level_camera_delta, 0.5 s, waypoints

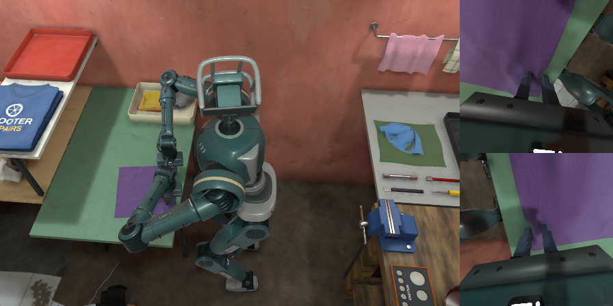R -281 1461 1028, -4 100 0, -99 -4 -11, 22. L -274 1461 871, -4 100 0, 99 4 10, 22. Base. Camera 2274, -1 79 61, 100 1 0

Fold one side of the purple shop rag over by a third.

R489503499500501504489 L489502499499499504489 B500500500
